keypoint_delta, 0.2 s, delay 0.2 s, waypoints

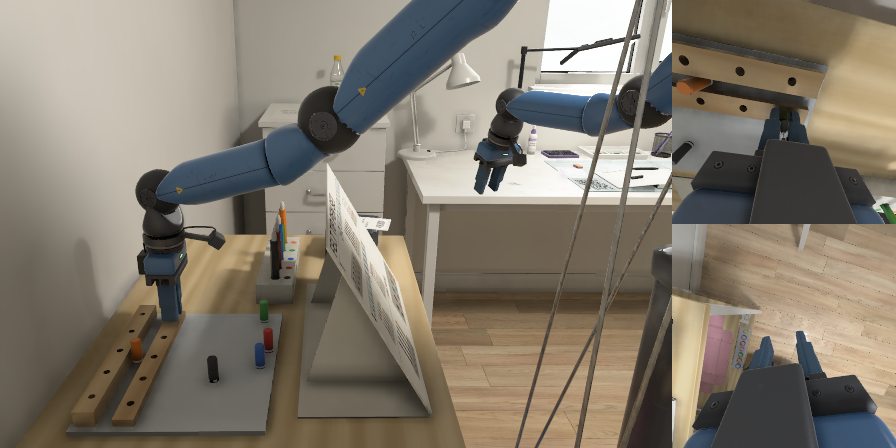R 378 407 1353, -10 95 30, 90 -5 43, 34. L -291 506 896, 0 100 0, -2 0 100, 15. Base. Camera 1345, 0 35 94, 100 -1 0

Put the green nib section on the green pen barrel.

R500499500 L499485499502500487502500517 B500500500
